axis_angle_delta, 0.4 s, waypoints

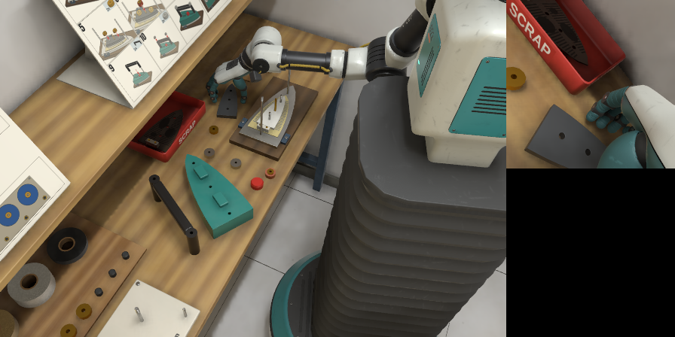R 465 -373 24, 0 0 -100, 100 2 0, 68, tips 15 5 125, 21 88 126, 4 88 125, -12 89 121, -28 89 109. Base. Camera 279 650 1035, 7 -61 -79, -99 -12 1

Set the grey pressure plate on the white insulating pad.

position: -0.1 0.0 -1.0; rotation: 0.72 0.45 -0.52 0.3; gripper: 6.8; thumb: 0.0 0.0 0.0; index: 0.0 0.0 0.0; middle: -0.1 0.1 0.1; ring: 0.0 -0.1 0.0; little: 0.0 0.1 0.0
base: 0.0 -0.1 0.0
